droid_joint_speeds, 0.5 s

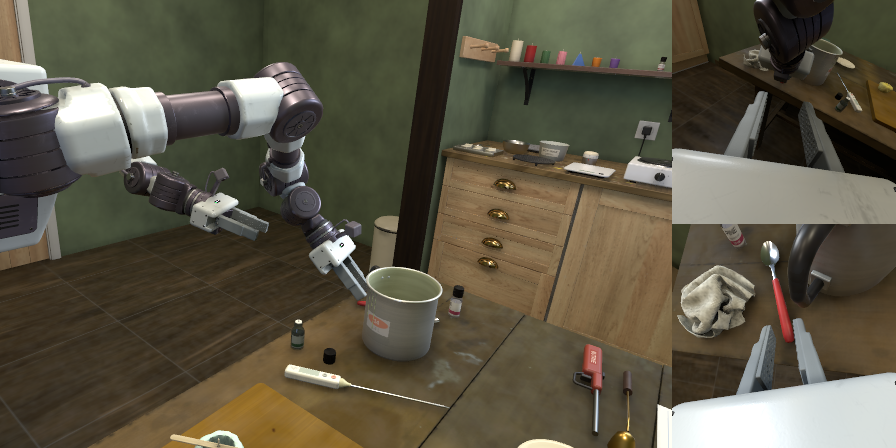R joints 102 14 -144 83 -75 -10 -128, 590 -369 24, 20 -67 -71, -96 -29 0, 24. L joints 81 24 -116 112 17 -21 -105, 505 -149 119, 38 -90 -24, -92 -39 0, 42. Torso joints 631. Camera -124 -798 467, 76 56 -33, 61 -79 8

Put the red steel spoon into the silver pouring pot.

[-0.11, 0.06, 0.08, -0.11, -0.02, -0.10, -0.10, 0.77, 0.00, 0.00, 0.00, 0.00, 0.00, 0.00, 0.00, 0.60, 0.002]
